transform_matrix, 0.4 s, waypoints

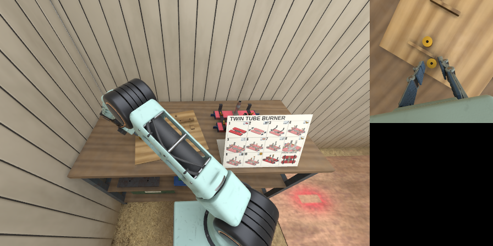R 511 400 45, 25 -17 -95, -56 -83 0, 41. Base. Head -2 48. Camera -1 133 727, 66 -2 -75, -3 -100 0
matrix: 0.788 -0.561 0.254 0.511 -0.535 -0.827 -0.171 0.400 0.306 -0.001 -0.952 0.045; gripper: 0.041
base: 0.000 0.000 0.000
head: -0.033 0.845

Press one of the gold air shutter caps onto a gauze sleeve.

matrix: 0.788 -0.560 0.255 0.511 -0.534 -0.828 -0.169 0.400 0.306 -0.003 -0.952 0.037
